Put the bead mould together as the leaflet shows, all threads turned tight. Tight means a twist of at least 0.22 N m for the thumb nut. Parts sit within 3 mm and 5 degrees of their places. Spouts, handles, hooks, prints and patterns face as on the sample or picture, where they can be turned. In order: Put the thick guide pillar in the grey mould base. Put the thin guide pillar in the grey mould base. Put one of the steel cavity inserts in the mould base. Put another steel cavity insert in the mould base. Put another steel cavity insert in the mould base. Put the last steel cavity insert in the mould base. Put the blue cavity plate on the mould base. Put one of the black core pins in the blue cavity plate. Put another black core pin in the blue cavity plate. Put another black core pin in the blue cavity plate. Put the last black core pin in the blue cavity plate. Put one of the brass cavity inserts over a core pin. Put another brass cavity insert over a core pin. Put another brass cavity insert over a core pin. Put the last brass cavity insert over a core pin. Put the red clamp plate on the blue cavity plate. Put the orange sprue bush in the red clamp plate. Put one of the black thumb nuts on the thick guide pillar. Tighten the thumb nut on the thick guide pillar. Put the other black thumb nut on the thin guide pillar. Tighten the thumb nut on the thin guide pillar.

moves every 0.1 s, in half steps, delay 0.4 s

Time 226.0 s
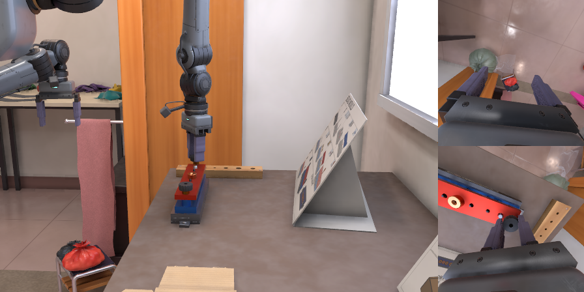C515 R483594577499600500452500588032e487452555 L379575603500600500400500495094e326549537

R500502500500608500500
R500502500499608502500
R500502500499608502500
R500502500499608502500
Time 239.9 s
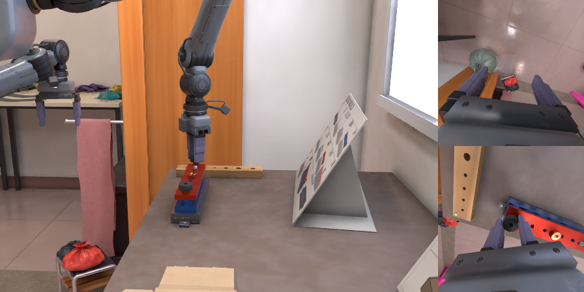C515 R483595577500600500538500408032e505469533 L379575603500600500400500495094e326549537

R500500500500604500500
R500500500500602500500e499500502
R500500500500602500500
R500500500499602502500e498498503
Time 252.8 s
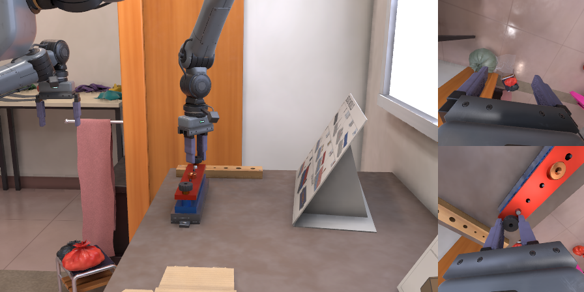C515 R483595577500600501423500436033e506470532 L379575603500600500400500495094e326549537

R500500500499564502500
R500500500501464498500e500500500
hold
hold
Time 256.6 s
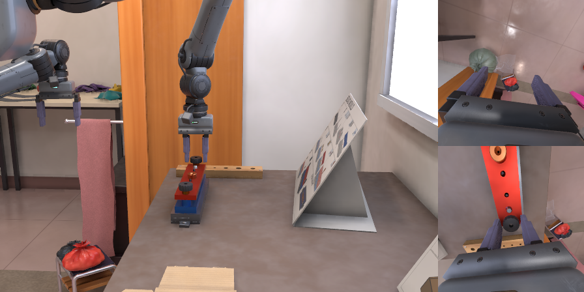C515 R483595577500600500400500493041e505469533 L379575603500600500400500495094e326549537

R499498502501400498500
R500500500501400498500
R501502498500400500500e476476530
R500500500500400500500
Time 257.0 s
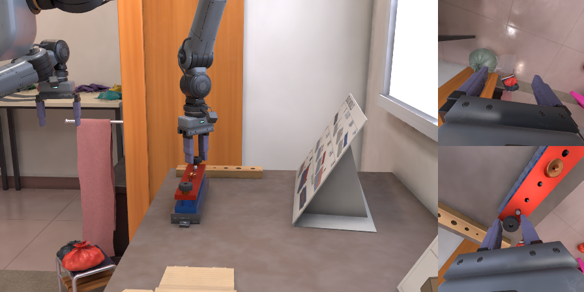C515 R483595577500600500441500419041e502463539 L379575603500600500400500495094e326549537

R500498500500402500500
R500500500500402500500
R500500500500406500460e468480534
R500500500500434500500
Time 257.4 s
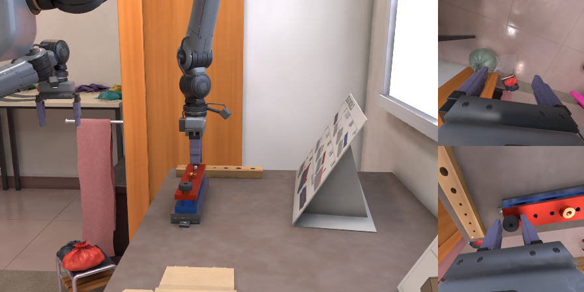C515 R483596577500600500504500400041e498460544 L379575603500600500400500495094e326549537

R500500500500468500500
R501500498500488500500
hold
R500500500
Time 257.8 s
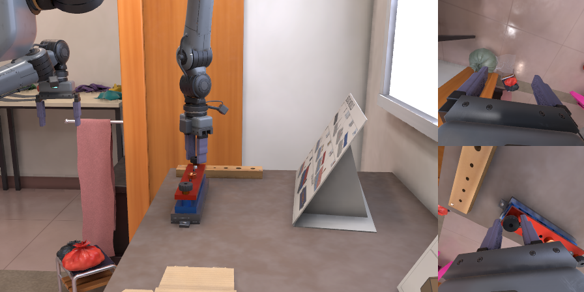C515 R483595577500600500568500427041e492455551 L379575603500600500400500495094e326549537

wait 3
R500500500500542500500
R500500500500586500500
R498500499500604500500
R500500500500460500500e487492513
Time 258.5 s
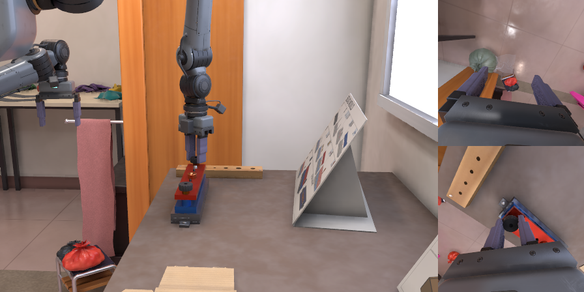C515 R483595577500600500574500433032e491454552 L379575603500600500400500495094e326549537

hold
hold
hold
hold
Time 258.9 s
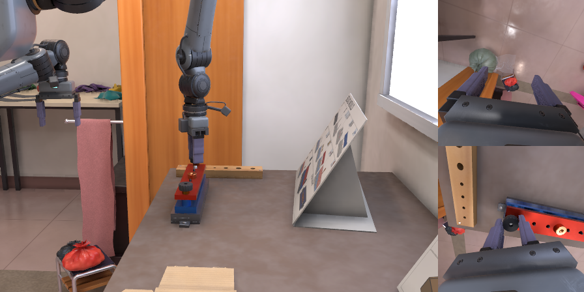C515 R483595577500600500535500406034e496457547 L379575603500600500400500495094e326549537

R500500500500520500500
R500500500500538500500
R500500500500542500500
R500500500500536500500
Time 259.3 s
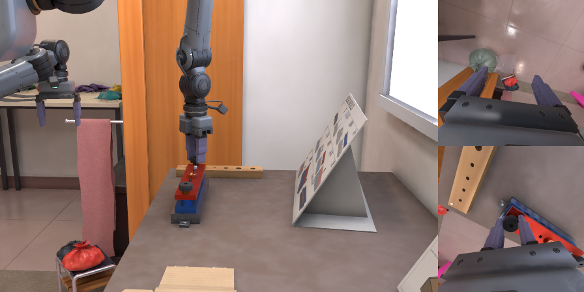C515 R483595577500600500565500424032e492455551 L379575603500600500400500495094e326550537

R500500500500522500500
hold
hold
R500500500500520500500
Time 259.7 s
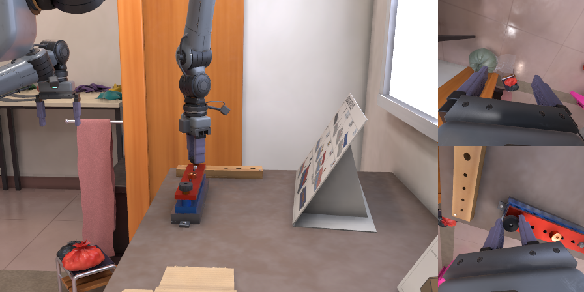C515 R483595577500600500545500411034e494456549 L379575603500600500400500495094e326550537

R500500500500536500500
R500500500500536500500e508506491
R500500500500530500500
R500500500500518500500
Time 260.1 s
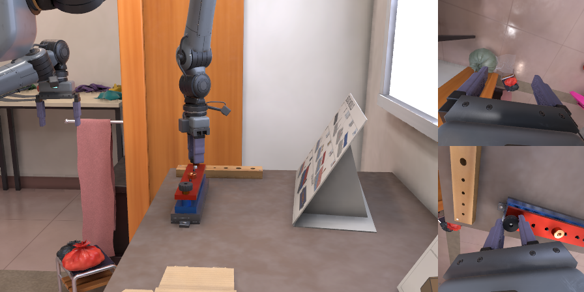C515 R483595577500600500535500406033e495457547 L379575603500600500400500495094e326550537

hold
hold
R502500501500502500512
hold
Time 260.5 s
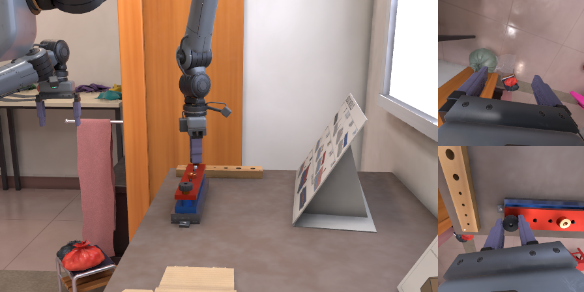C515 R483595577500600500515500401032e497458546 L379575603500600500400500495094e326549537

hold
hold
hold
hold
R498490499
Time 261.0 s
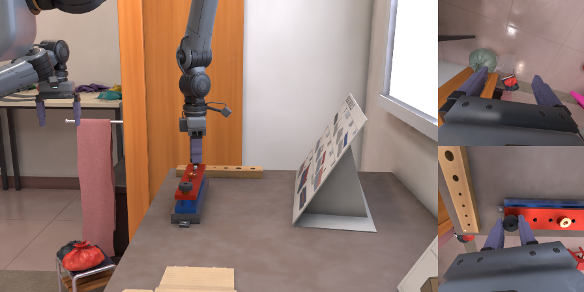C515 R483595577500600500514500401044e497458545 L379575603500600500400500495094e326549537

R498476499500502500540
R496456499500500500540
R488442500500500500540e497454479
R465438503500500500540e489450488
R445442505500500500540e482456498
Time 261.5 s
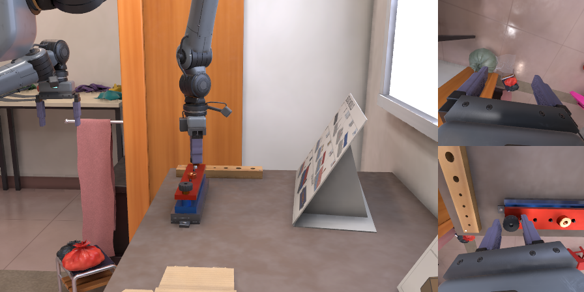C515 R483594577500600500514500401044e497458545 L379575603500600500400500495094e326549537

R437450505500500500535
R443460503
R458472502
R475484503
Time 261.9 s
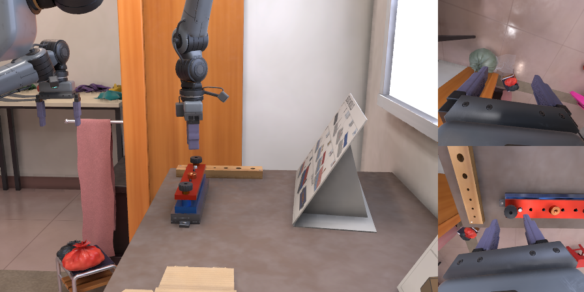C515 R478581577500600500513500401066e495447541 L379575603500600500400500495094e326549537

R487494501
hold
hold
hold
